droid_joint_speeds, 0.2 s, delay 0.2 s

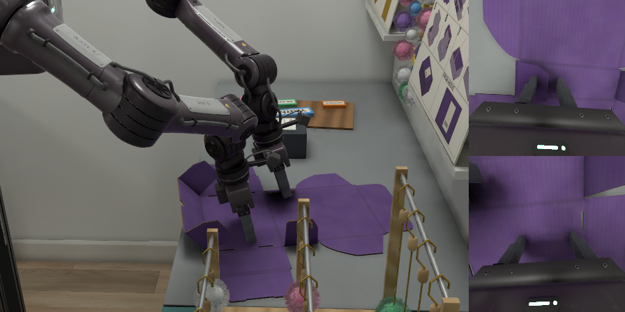R joints 52 18 -89 70 -55 -37 126, 485 -50 16, 21 1 -98, 6 -100 0, 80. L joints 66 13 -103 57 -47 -18 135, 581 62 41, 27 -6 -96, 7 -99 8, 36. Torso joints 849. Base. Camera 386 -1223 767, 6 89 -44, 100 -7 -2

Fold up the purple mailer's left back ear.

[0.00, 0.00, 0.00, 0.00, 0.00, 0.00, 0.00, 0.27, 0.06, -0.21, 0.01, -0.71, -0.50, 0.51, -0.34, 0.67, 0.000, 0.000, 0.000, 0.00]
